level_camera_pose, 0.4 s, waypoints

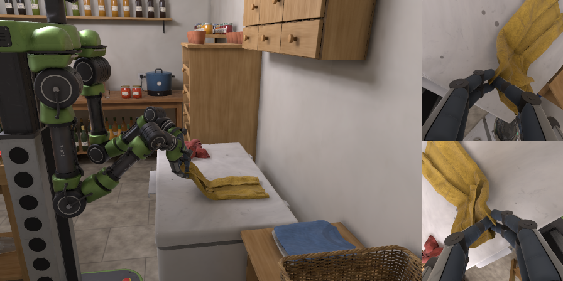R -97 509 1089, 27 94 22, -51 33 -79, 0, tips 0 -8 146, 12 5 147, -12 3 147. L -115 508 1208, 33 94 -13, 72 -33 -61, 0, tips 0 8 146, 12 -5 148, -12 -3 146. Base. Camera 1484, 0 32 95, 100 -1 0
R476627522527594522449533421000t500500500i500500500m500500500 L471627552533594487572467439000t500500500i500500500m500500500 B500500500

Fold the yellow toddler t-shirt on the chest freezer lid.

R488618524530593522449535421000t500529481i500476487m500477487 L483618554535593488572465440000t500471482i500525486m500520488
